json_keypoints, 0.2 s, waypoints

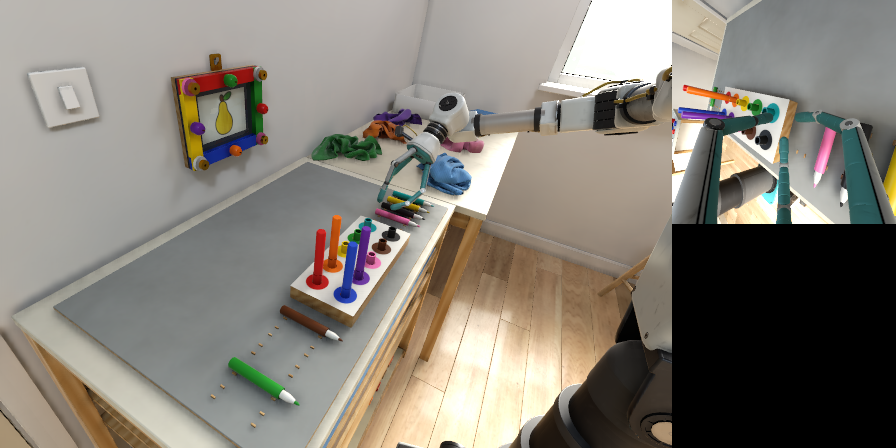R 478 -379 89, 23 67 -70, -24 -66 -71, 39, tips 0 -26 200, 23 13 199, -23 13 200. Base. Camera 234 390 529, 37 -75 -56, -86 -50 9
{"arm": {"points": [449.5, -459.5, 173.4, 484.8, -359.1, 110.6, 470.6, -398.0, 68.3], "thumb": [0.0, -26.0, 199.9], "index": [22.6, 12.7, 199.5], "middle": [-22.6, 13.0, 199.6]}, "base": [0.0, 0.0, 0.000]}

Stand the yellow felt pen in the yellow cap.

{"arm": {"points": [460.1, -481.3, 177.8, 497.2, -396.3, 96.3, 473.8, -438.8, 62.6], "index": [23.3, 12.6, 199.4], "middle": [-22.5, 13.1, 199.7]}}
